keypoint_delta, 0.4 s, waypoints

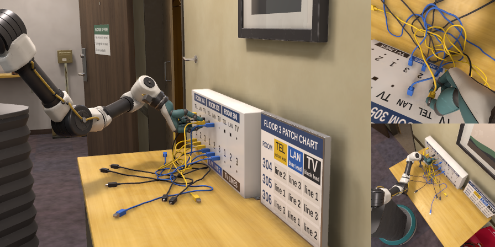R 38 333 1708, 99 8 -8, -8 100 1, 1, tips 16 35 123, 17 56 125, 6 45 63, -10 43 56, -22 42 51. Base. Camera 496, 0 19 98, 100 2 0

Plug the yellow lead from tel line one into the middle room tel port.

R502501502499503497500495497t503526489i505474487m500500500r500500500l500500500 B500500500
